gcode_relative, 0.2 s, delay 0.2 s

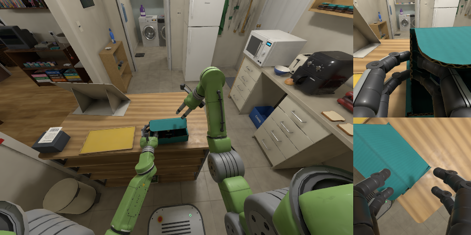R 563 -98 1097, 33 30 -90, 75 -66 6, 70, tips 19 -43 147, 18 43 147, -18 43 147, -18 -43 147. L 551 105 976, 99 -2 -12, -2 -100 -5, 0, tips 19 3 146, 18 -8 145, -18 -7 145, -18 5 146. Base. Head -6 48. Camera 109 -8 1548, 66 -7 -75, -10 -99 0

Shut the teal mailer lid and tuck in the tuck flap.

T1 G91 G1 X-1.9 Y11.5 Z-3.0 A-4.6 B0.4 C6.4 S70.0
T2 M100 (thumb) -0.8 0.2 0.9
T2 M100 (index) 0.0 0.2 1.5
